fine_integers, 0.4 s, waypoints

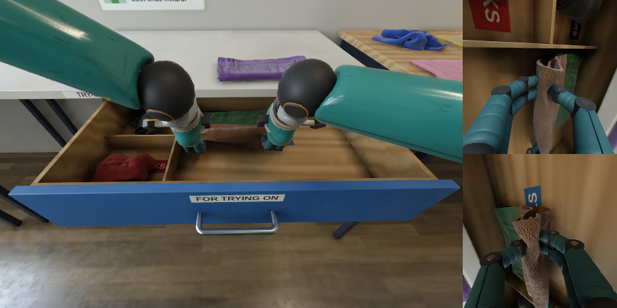R 549 -97 739, 56 0 -83, -83 0 -56, 5, tips 0 -21 146, 12 1 145, -12 1 146. L 545 84 739, 56 0 -83, 83 0 56, 7, tips 0 17 146, 12 -7 146, -12 -7 145. Base. Head 0 46. Camera 189 0 1048, 70 0 -72, 0 -100 0
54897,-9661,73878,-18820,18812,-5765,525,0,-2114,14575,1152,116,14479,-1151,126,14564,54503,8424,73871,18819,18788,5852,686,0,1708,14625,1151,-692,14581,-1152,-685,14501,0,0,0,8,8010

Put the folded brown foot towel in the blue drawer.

52797,-9650,72641,-19064,19198,-5378,0,0,451,13409,1152,-1338,13646,-1152,-1623,13644,52452,8445,72589,19160,19111,5472,32,0,-950,13299,1151,1188,13665,-1152,949,13722,2,4,0,8,7999
